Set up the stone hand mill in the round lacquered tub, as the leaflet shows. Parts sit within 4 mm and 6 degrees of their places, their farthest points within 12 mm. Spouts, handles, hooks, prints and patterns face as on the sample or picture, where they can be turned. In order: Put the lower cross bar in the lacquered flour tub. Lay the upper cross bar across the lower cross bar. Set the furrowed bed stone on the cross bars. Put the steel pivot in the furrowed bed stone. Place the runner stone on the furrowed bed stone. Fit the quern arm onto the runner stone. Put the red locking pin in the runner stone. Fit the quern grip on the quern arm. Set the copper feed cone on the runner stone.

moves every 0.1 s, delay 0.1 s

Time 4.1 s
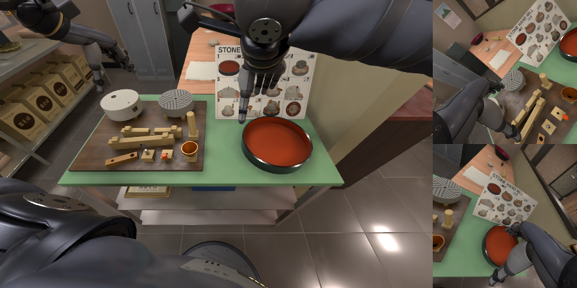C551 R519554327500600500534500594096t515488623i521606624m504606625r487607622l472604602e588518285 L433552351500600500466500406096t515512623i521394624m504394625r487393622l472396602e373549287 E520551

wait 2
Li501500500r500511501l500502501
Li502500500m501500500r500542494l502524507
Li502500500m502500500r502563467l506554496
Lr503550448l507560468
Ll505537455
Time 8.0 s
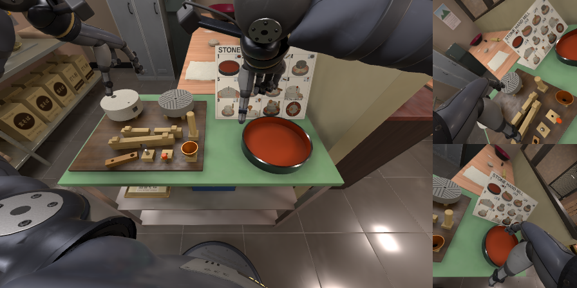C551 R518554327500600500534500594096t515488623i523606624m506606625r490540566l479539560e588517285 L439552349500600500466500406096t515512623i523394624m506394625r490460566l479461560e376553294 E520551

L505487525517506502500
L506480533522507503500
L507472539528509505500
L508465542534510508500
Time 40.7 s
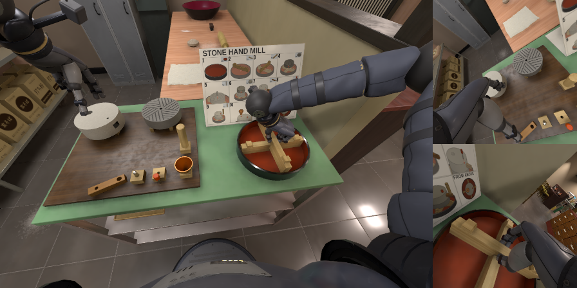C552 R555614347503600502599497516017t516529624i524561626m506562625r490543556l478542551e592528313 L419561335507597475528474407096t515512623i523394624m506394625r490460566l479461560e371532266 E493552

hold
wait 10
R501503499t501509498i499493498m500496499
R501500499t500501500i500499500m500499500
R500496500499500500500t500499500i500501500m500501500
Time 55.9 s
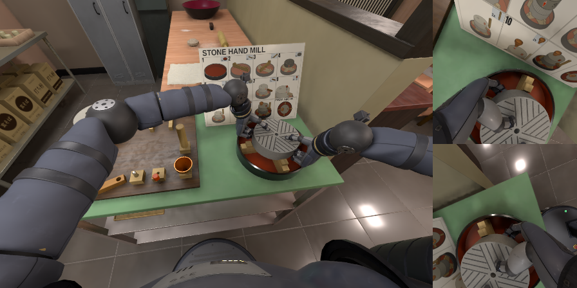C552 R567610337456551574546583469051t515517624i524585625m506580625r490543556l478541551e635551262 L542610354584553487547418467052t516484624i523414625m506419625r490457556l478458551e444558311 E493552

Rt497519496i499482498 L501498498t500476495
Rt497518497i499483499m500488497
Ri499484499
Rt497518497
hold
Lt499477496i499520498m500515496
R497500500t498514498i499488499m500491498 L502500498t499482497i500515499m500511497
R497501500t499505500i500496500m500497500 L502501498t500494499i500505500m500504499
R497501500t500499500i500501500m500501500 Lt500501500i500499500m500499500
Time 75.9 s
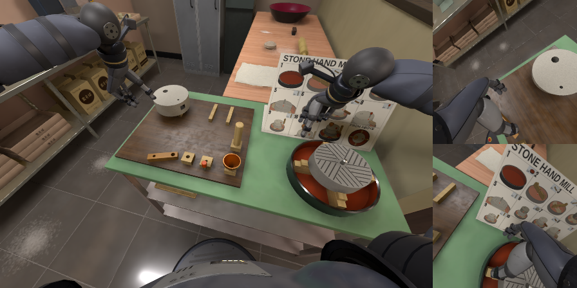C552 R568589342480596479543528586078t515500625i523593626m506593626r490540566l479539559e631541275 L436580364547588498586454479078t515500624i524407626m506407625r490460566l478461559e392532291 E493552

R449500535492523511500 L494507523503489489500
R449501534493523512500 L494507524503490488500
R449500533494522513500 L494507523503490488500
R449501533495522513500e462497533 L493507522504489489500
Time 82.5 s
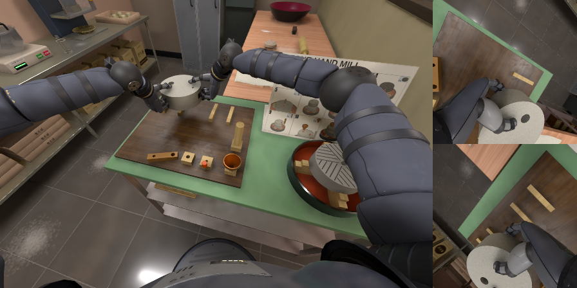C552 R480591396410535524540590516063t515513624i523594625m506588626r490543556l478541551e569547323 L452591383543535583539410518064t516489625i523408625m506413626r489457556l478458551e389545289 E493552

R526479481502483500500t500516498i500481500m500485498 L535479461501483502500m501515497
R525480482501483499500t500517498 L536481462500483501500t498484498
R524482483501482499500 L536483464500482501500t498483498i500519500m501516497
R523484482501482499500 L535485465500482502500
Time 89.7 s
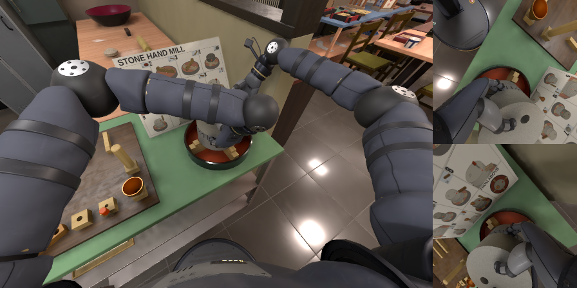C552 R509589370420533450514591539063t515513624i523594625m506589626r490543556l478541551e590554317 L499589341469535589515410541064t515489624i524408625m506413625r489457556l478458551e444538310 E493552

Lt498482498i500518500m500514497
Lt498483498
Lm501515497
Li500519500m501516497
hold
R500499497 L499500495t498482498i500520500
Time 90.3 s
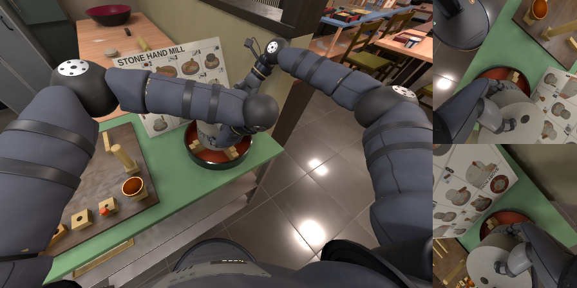C552 R509589370420533450514591539063t515513624i523594625m506589626r490543556l478541551e590553316 L499589341469535589515410541064t515489624i524408625m506413625r489457556l478458551e444538310 E493552

R499503497 L498504495499501500500
R499504497 L499505495i499521500
R499502498 L500503496e499510501
L501500496t499480497i499522499m500517496
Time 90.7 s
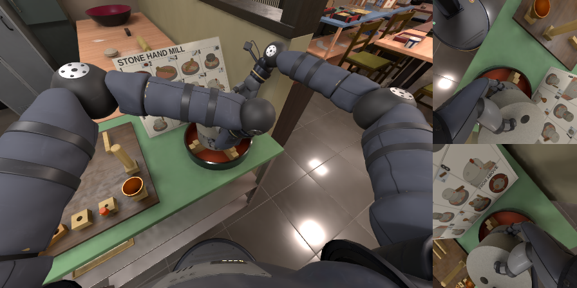C552 R508592370420533450514591539063t515513624i523594625m506589626r490543556l478541551e590555316 L498592341470535589515410541064t515489624i524408625m506413625r489457556l478458551e443539310 E493552

R501498497502501499500 L500498496t498478497m500515497
Rt501515498m500486498 Lt498476497i499522499m500516496
Li500521499m500515497
Lt498477496i500519499
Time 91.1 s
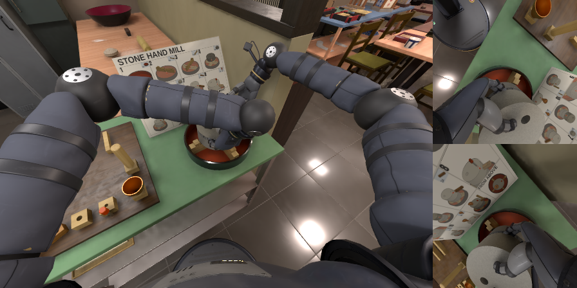C552 R509592370420534451515591539063t516513624i523593625m506588626r490543556l478541551e590555317 L498592341470535589515410541063t515490625i523409625m506415626r489457556l478458551e443541311 E493552

hold
Lt498478497i500518499m500514496
R500497498501500500500t499515498i500484500 Lt498480498i500517500m500513497
R500500498t500511499i500488501m500491499 L500500497501500501500t498486499i500513500m500509498
R500499499504500499500t500504500i500496501m500497500 L500499497498500501500t499495500i500504501m500503500
R500498500507500497500t500499500i500501500m500501500 L500498496493500502500t500501500i500499500m500499500
R501497502508500497500i500501500m500502500 L499497496492500503500i500499500m500499500
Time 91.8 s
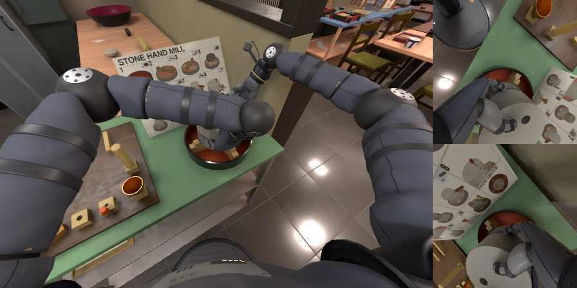C552 R508592370420536451515590542064t516512624i523594625m506588626r490543556l478541551e591555317 L498593341470536588514410542065t516491624i523408625m506414626r489457556l478458551e443541311 E493552

R502496503508501497500t499499500 L499496495492500504500t499502500i501501500m501499499
R502496502509501497500t499498500i500499500m501500499 L500496494492500503500t499502500i500502500
R503496503509501496500t500496500i500501500m502501498 L500496494491500503500t500503500i500500501m502500499
R504495504510501496500m502502498 L499497494490500503500i500499500
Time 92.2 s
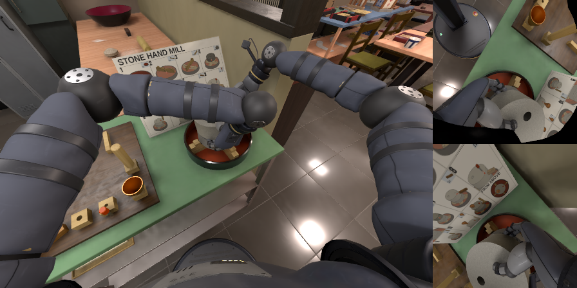C552 R508593370422545455519584551069t516510624i523597625m504591627r490543556l478541551e592553316 L498592341469544584517416551070t515493624i524406625m504409627r489457556l478458551e444541311 E493552

R505495504511500496500t500494500i500502500m503503498r500499501l500499501 L499497495490500504500t500506500i500501500m503501499r500501502l500501501
R504497503511500495500t499494500i500498501m503500499r500499502 L500499498490500503500t500504500i500503500r500502504l500501504
R503498503511501495500t499493500m504499499r500498506l501498505 L501500500490500503500t500505500i500501500m500497500r501503505l500501503
R503497504510501496500i500497501r500499504l501499504e506491497 L500500500491500503500t500502500r500501506l501501505
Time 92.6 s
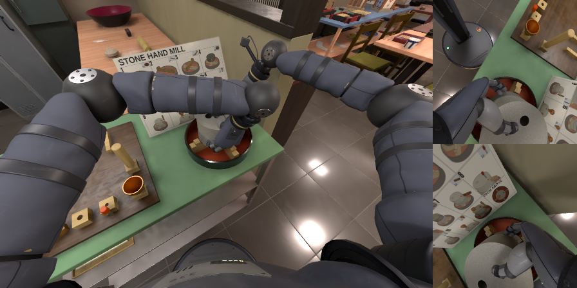C552 R509592371425553461523577560078t516505624i523598625m504598626r490543556l478541551e595551315 L498592339467553578521423561074t515497625i524406625m507409626r490458557l478459552e446542312 E493552

R502500500508500496500t500496500i501500500m500501500r500499507l501498504 L500500499492500502500t500503500i500498500m499497500l501500503e506496500
R501500500507500496500i501500500m499500501r500499505l501500504 L499500499493500502500i500498500r500500504l500500503
R500501500505500497500t500498500r500499503 L499500499495500502500l500500502
R500500501503500499500m499499500r500500502l500500502 L500499500497500501500r500500502
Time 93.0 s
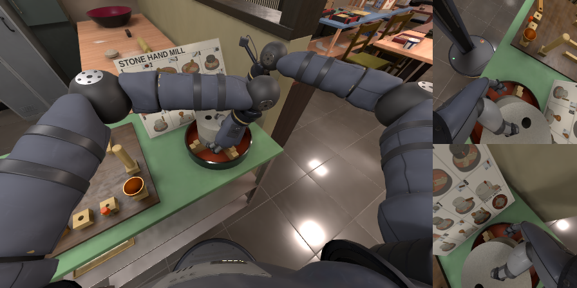C552 R510593373428563470528565570083t515498624i524596625m507597625r490540564l479539557e597549314 L497594339464562569524434571080t515501624i524406626m506406626r490459564l478460557e448542311 E493552

Rr500500501l500500501 Lr500500501
Ll501500501
hold
Ll501501501
hold
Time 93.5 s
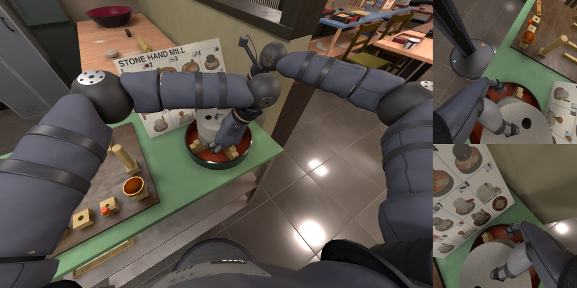C552 R510593373429564472529563572084t515497624i524596625m506596625r490540566l479539559e597549314 L497593338464564568524436573081t515502624i524405626m506406625r490460566l479461560e449542311 E493552

hold
hold
hold
L499500500
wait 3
L500492500
L500482500e499480497
L499469500e500469495
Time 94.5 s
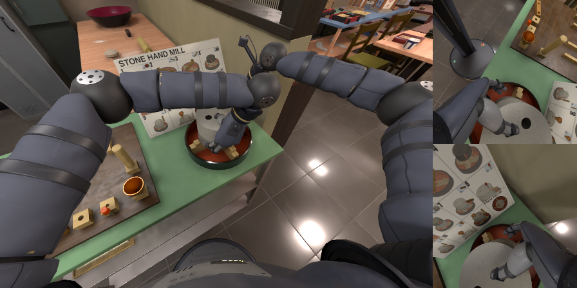C552 R510593373429564472529563572084t515497624i524596625m506596625r490540566l479539559e597549314 L497592339464564568525436573081t515502624i524405626m506406625r490460566l479461560e448542311 E493552

L499460499500501500500e500465493
L495458498499504499500e493463491
R500498499 L489461498497509498500e483463489
R499491499 L479468497494516497500e470462486
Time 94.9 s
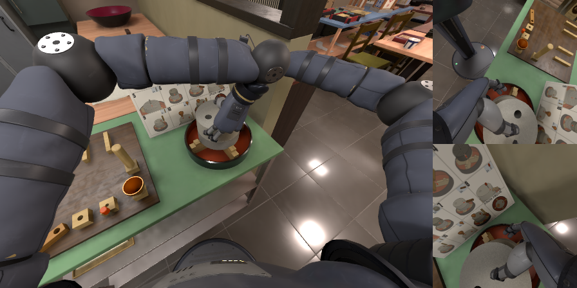C552 R510593373429564472528563572084t515497624i524596625m506596625r490540566l479539559e597549314 L496576338466564568526437573081t515502624i524405626m506406625r490460566l479461560e447526308 E493552

R499481500 L471475495491522496500e459462482
R499468500 L468481494490525496500e454471481
R499460499500500499500t500504500i500496500m500496500 L468485494490526497500e455478480
R497462494500498498500t500512500i500488500m500488500 L468488495489527498500e458486481
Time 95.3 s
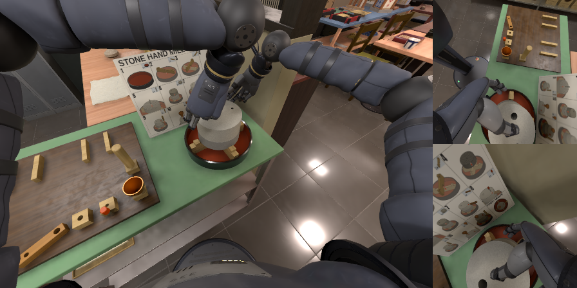C552 R510584373429564472529563572084t515497624i524596625m506596625r490540566l479539559e597545314 L486565336491574567545443569081t515502624i524405626m506406625r490460566l479461560e431511301 E493552

R492469487502496496500m500488500 L469489496488527499500e461490480
R480480473504491492500t500511500i500489500m500488500 L469490496489526500500e465496482
R470490459506486488500t500510500i500494500m500494500 L470491496489526501500e469496483
R462499454508484485500t500510499i499495499m500495499r500500499 L470492496489527502500e474495483
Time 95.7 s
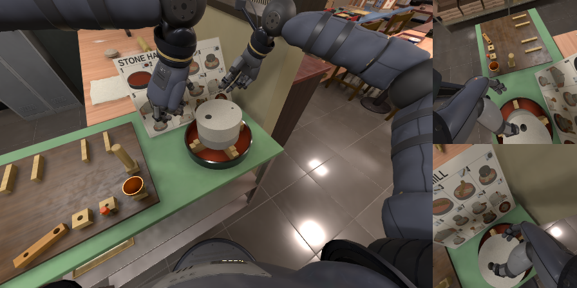C552 R505571366436570469528559576059t515509625i524583626m506583625r490540566l479539559e594537314 L473560334518584552570452554081t515502624i524405626m506406625r490460566l479461560e413506292 E493552

R456504454510483484500t500500499i500497500m500497500r499500500 L470492497490527504500e478494482
R452507457511482485500t500502500i500497500r499500500 L470493497490527505500e483492481
R449509461512482486500t501519497i499489499m500490498r500500498l500500498 L471494497490526506500e486490481
R446511466513482487500t500502500i500498500m500498500r501500500l501500500 L472494496491526506500e489488480
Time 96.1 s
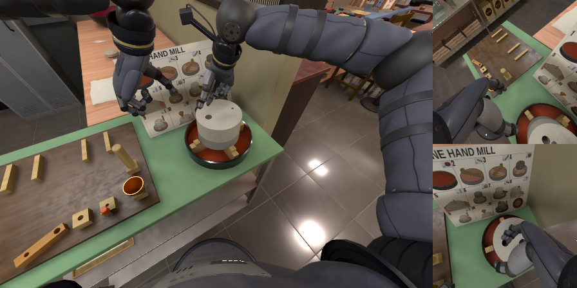C552 R488573346463587468518541590047t515515624i524578625m506578625r489540566l479539559e580529319 L460557331530591527589463527081t515502624i524405626m506406625r490460566l479461560e402503284 E493552

R444512470514482489500l500500501 L473494496492526507500e490489481
R442513474514483490500 L475495496493525508500e493490483
R441514478514484491500i500502500 L478496497494522507500e494493486
R445514484514485492500e438503493 L484497498496517505500e493498490
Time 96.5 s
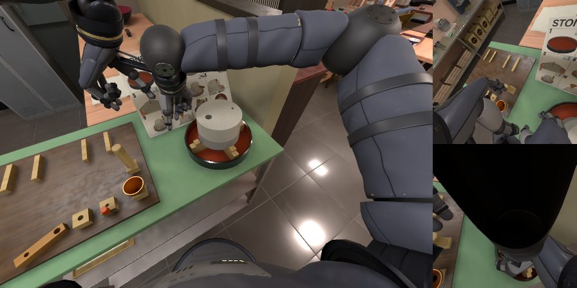C552 R464579333487597481497519598042t515519624i524575625m506576625r490540566l478539560e552523321 L448555329526596504596474495081t515502624i524405626m506406625r490460566l479461560e398499276 E493552

R450512487513487494500e447518494 L491498499498511504500
R461510489510490495500e458522495 L500498501500505502500t510519499
R472509491507494494500e464511492 L508497502501501500500t513532500
R483508493e469502491 Lt518542500
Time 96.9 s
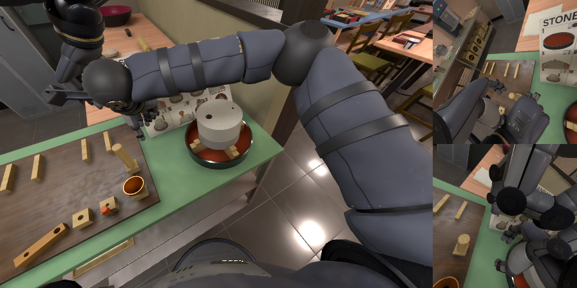C552 R445582330493600496479502598043t515518624i524576625m506576625r490540566l478539560e535529320 L440555327520598494595480478050t499471622i524405626m506405625r490460566l479461560e394499272 E493552

R490507493503500489500 Lt523551499
R492507494 Lt526557496
Lt530560494
Lt532560493
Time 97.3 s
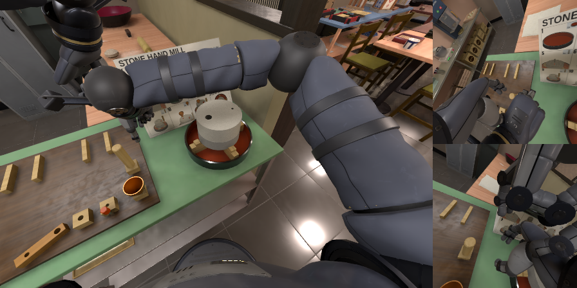C552 R442583329488599497475500597043t515518624i524576625m506576625r490540566l478539560e534531321 L439555326519598494595480476049t496470622i524405626m506406625r490460566l479461560e393500272 E493552

Lt533558492 B500500502
Lt535557491 B500500511
Lt536556491 B500500523
Lt535555490 B500500536
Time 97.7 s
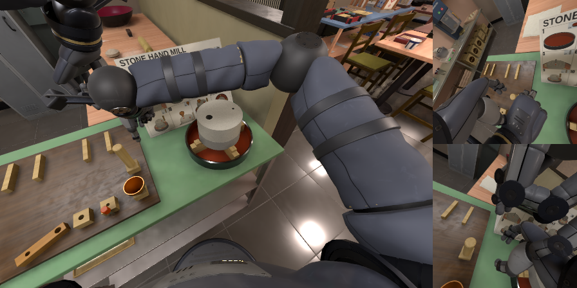C552 R442583330487599496474500597043t515518624i523576625m506576625r490540566l478539560e535531321 L439555326518598494595481476053t499474624i524405626m506406625r490460566l479461560e393499271 E493552

L511496503t535554490 B500500547
R489506492 Lt536553490 B500500557
R489506492 Lt533553491 B500500564
Lt533552491 B500500569
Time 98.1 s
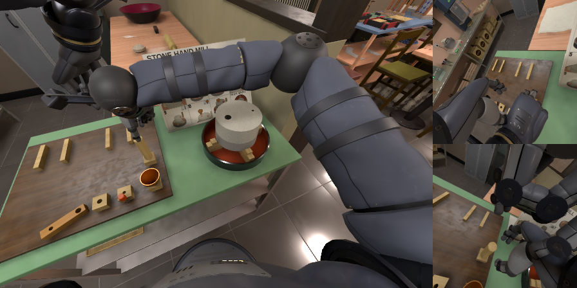C552 R442583330487599496474500597043t515518624i523576625m506576625r490540566l478539560e535532321 L439555326518598494595481476053t501474625i524405626m506406625r490460566l479461560e393499271 E493552

L513495504t533552491 B500500573
Lt534551492 B500500574
Lt534550492 B500500574
Lt534549493 B500500571
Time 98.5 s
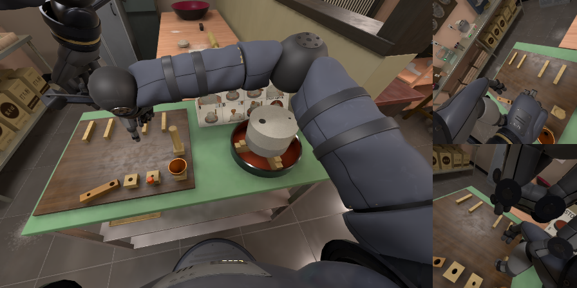C552 R442583330486599497474500597043t515518624i523576625m506576625r490540566l478539560e535532321 L439555326518598494595481476054t501474624i524405626m506405625r490460566l479461560e393499271 E493552

R491507492 L514496504t534547493 B500500566
Lt533546493 B500500558
Lt533545494 B500500549
L515495505t534544494 B500500539
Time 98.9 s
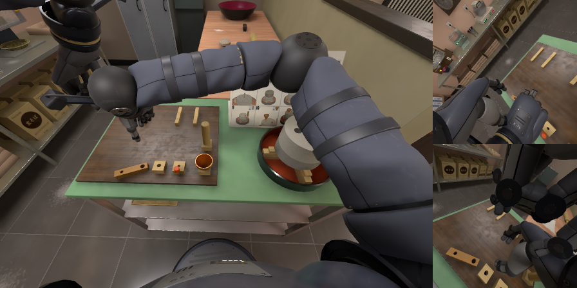C552 R442583329486599497474500597043t515518624i523576625m506576625r490540566l478539560e535532321 L439555326518598493595481476053t501473624i524405626m506406625r490460566l479461560e393500271 E493552

R493507494 Lt535544495 B500500528
Lt534543495 B500500515
R493507494 L515495505t534543495
R493506494 Lt534543495
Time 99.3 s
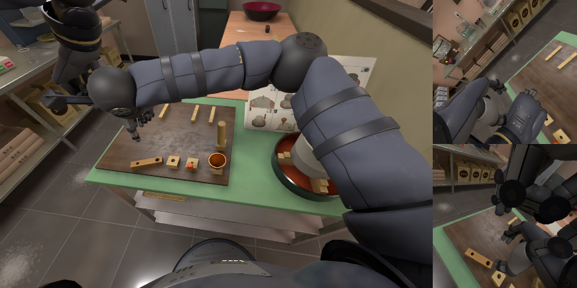C552 R442583330487599497474500597043t515518624i523576625m506576625r490540566l478539560e535532321 L439555326519598493595480476051t501472624i524405626m506405625r490460566l479461560e394500272 E493552

Lt534543495
Lt533543496
R491507493
Lt532543496
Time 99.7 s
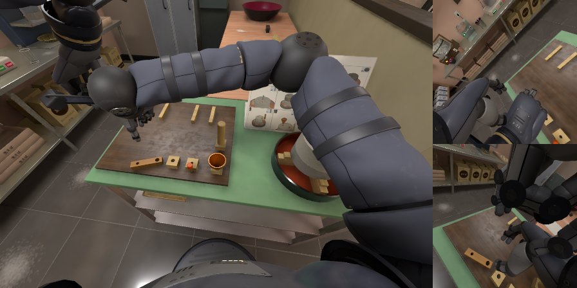C552 R442583330487599497474499597043t515518624i523576625m506576625r490540566l478539560e535531321 L439555326519598493595480476051t501471623i524405626m506406625r490460566l479461560e393499272 E493552

Lt531543496
hold
Lt530543496
Lt529543496
R500500500500500500500 L500500500500500500500
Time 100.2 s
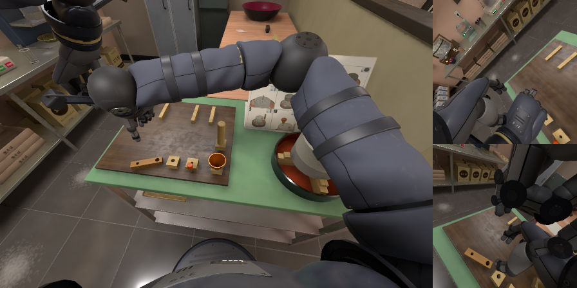C552 R442583330487599497474500597043t515518624i523576625m506576625r490540566l478539560e535531321 L439555326519598493595480476051t501471623i524405626m506406625r490460566l479461560e393499272 E493552

Lt528543497
Lt521530495
Lt517525495
Lt516525495
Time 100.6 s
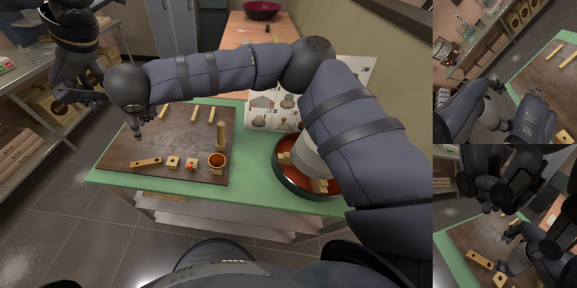C552 R443582330480598494473500596043t515518624i523576625m506576625r490540566l478539560e540533322 L438556325517598491595481475068t512489625i524405626m506405625r490460566l479461560e392500271 E493552

Lt514526495
Lt513526496
Lt512526496
Lt511526496
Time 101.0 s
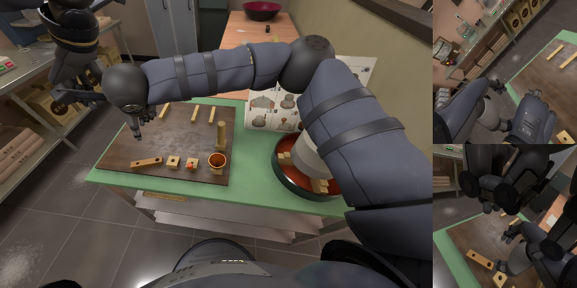C552 R443583330480598494473500596043t515518624i523576625m506576625r490540566l478539560e539533322 L438556325517598491595481475068t511488625i524405626m506405625r490460566l479461560e392500271 E493552

R496504497 L505498502t510526496
R496509497502502492500 L499498503t508526496
R497518497502503491500e479505496 L490498504t507525496
R498529497503503490500e478519498 L477497506t506523496
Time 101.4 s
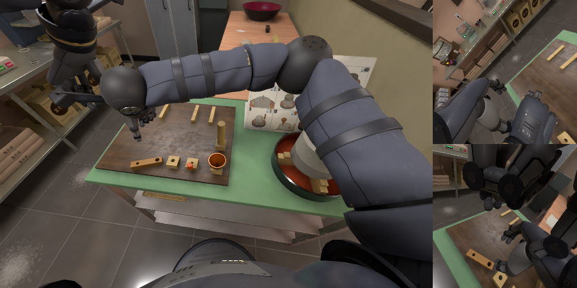C552 R442584330482598495473500596043t515518624i523576625m506576625r490540566l478539560e538533322 L436556326517598492595481475072t509492624i524405626m506405625r490460566l479461560e392500271 E493552

R498536498503503490500e480527499 L467498507t506517496
R499540500502503492500e484533499 L459500507t503497502
R500542499502502493500e487539499 L457501507t502491504
R501539499502502494500e491541497 L459500507
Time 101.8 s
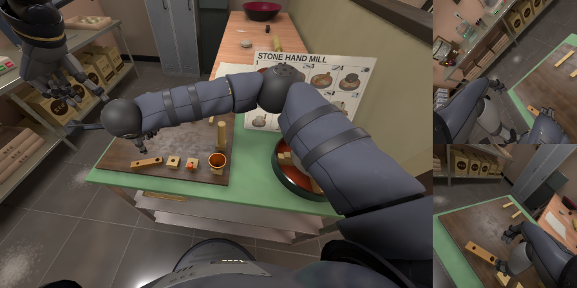C552 R442601329493600498476500597043t515518624i523576625m506576625r490540566l478539560e532544322 L421555329519598492595480476089t517509622i524405626m506405625r490460566l479461560e385504266 E493552

R501533499501502496500e494536496 L465500506t499495501
R501524500501501497500e495524496 L475500504t498497500
R501516500501501498500 L484500502
R501507500 L493500501
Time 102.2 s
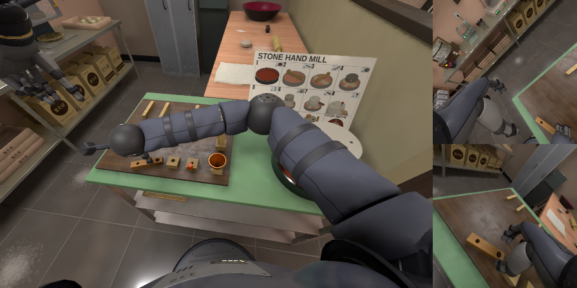C552 R442614329500600500478500598043t515518624i523576625m506576625r490540566l478539560e528560320 L407555331519598492595480476081t516501624i524405626m506405625r490460566l479461560e379509261 E493552

R501502499500500500500
hold
R500499500 L501499500
hold
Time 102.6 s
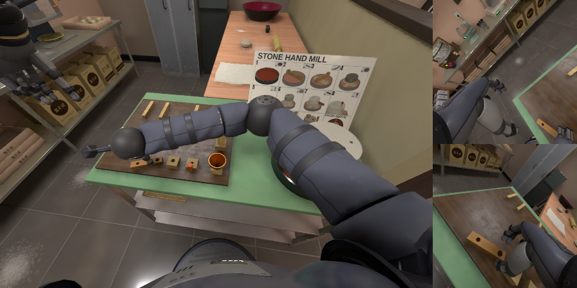C552 R443615329500600500478500598043t515518624i523576625m506576625r490540566l478539560e528561320 L405555331519598492595480476081t515501624i524405626m506405625r490460566l479461560e378510260 E493552

hold
hold
R500504500
R500510500
R500515500e499516497
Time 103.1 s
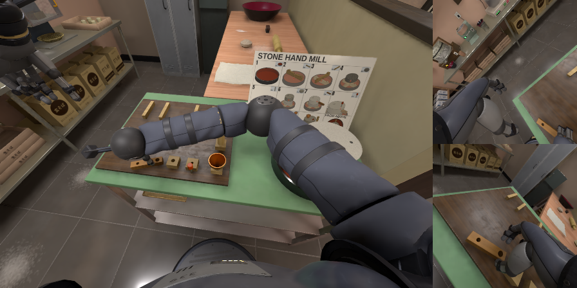C552 R442616329500600500478500598043t515518624i523576625m506576625r490540566l478539560e528561320 L405555331519598492595480476081t515501624i524405626m506405625r490460566l479461560e378510261 E493552

R500517500t500504500i500496500m500496500e501522496
R500515500e501516497
R500511500t500504500i500496500m500495500e500509498
R500506500t500504500i500496500m500495500
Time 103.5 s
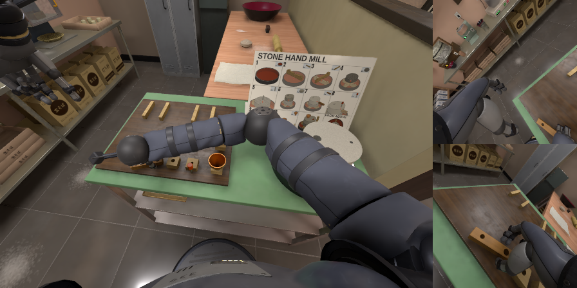C552 R442623329500600500478500598037t515521624i523573625m506572625r490540566l478539560e528568318 L405555331519598492595480477081t515501624i524405626m506405625r490460566l479461560e378510260 E493552

Ri500496500m500496500
Rt500503500i500496500m500495500
Rt500503500i500496500m500496500
Ri500496500m500495500
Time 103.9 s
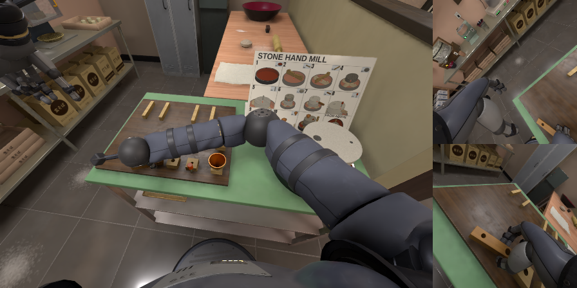C552 R442624329500600500478500598028t515525624i523568625m506566625r490540566l478539560e528569318 L406555331519598492595480476081t515501624i524405626m506405625r490460566l479461560e378510261 E493552

Rt500503500i500496500m500495500
Rt500503500i500496500m500495500
Rt500499500i500496500m500501500
Ri500495500
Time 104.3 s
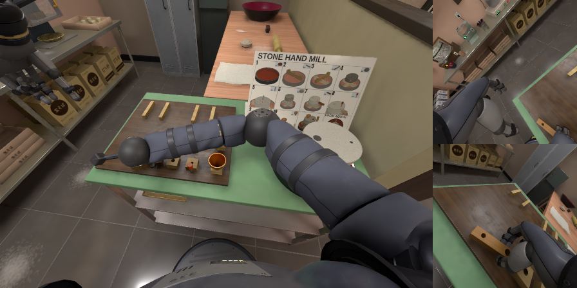C552 R442624329500600500478500598022t515526624i524563625m506562626r490540566l478539560e528569318 L406555331519598492595480476081t515501624i524405626m506405625r490460566l479461560e378510261 E493552

Rt500505499i500499499m500497499
R500499500t501513498i499497499m500493498r500500498l501500498
R500491499t501519496i499495498m500491497r500500497
R500481499t501518495i499493497m499491496l501501497
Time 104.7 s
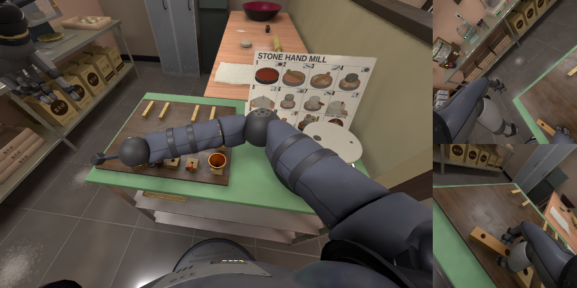C552 R442623329500600500478500598021t515527624i523563625m506562625r490540565l479539559e528569318 L406555331519598492595480476081t515501624i524405626m506405625r490460566l479461560e378510261 E493552

R500468500i499491497m499490496r500500497
R500456500t501517495r500500497l501500498
R500448500l500500498e498466504
R500445500r500500497l500500498e500456504
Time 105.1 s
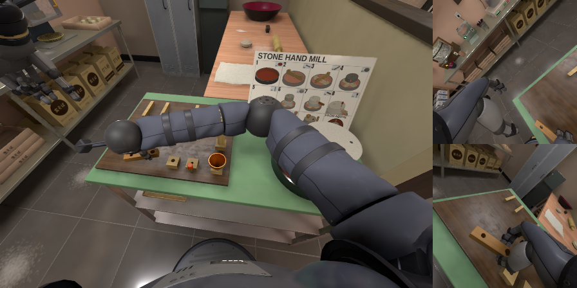C552 R442607329500600500478500598020t516528624i524562625m506562625r491540561l479540556e528561320 L406555331519598492595480476081t515501624i524405626m506405625r490460566l479461560e378510261 E493552

R502443500e501448501
R506443501r499501497l500501498e504444498
R513445502500501500500e513443496
R521448504e521445494
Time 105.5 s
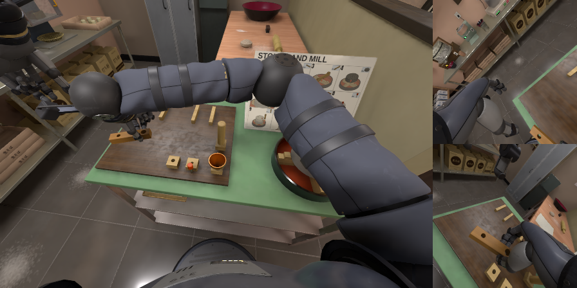C552 R444582329500600500478500598020t516527624i524562625m506562625r490541558l479541553e529539320 L406555331519598492595480476081t515501624i524405626m506405625r490460566l479461560e379510261 E493552

R529452505499502500500r500501498l500501498e528453494
R536456506499503500500
R542462507500502500500
R546467507500502499500r500502499
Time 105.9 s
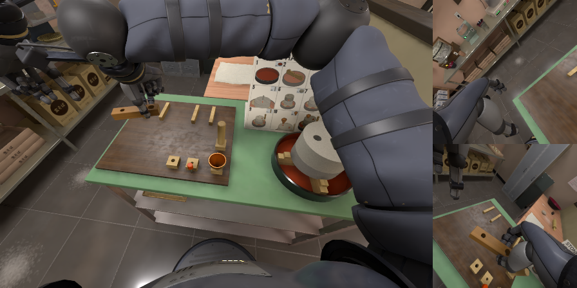C552 R458562332500600500482500598020t515527624i524562625m506562625r490541556l478542551e541519318 L406555331519598492595480476081t515501624i524405626m506405625r490460566l479461560e378510261 E493552

R549472506500503499500 L500500500
R551476506500503500500
R553479505500504500500
R554482504499504500500
